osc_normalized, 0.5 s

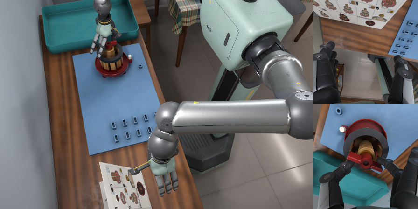R 484 -356 200, 1 0 -100, 86 51 1, 49, tips 0 -35 145, 23 97 134, 0 32 147, -23 100 132. L 532 358 347, 0 0 -100, 0 -100 0, 126, tips 0 76 145, 23 -74 147, 0 -74 147, -23 -74 147. Base. Camera 664 555 1183, -23 -44 -87, -91 40 4

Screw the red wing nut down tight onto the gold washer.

[-0.035, 0.012, 0.195, 0.000, 0.000, 0.000, 0.22, 0.000, -0.007, -0.001, 0.000, 0.024, -0.023, 0.000, 0.000, 0.000, 0.000, 0.005, -0.006, 0.000, 0.000, 0.000, 0.000, 0.000, 0.000, -1.00, 0.000, 0.000, 0.000, 0.000, 0.000, 0.000, 0.000, 0.000, 0.000, 0.000, 0.000, 0.000, 0.000, 0.000, 0.000]
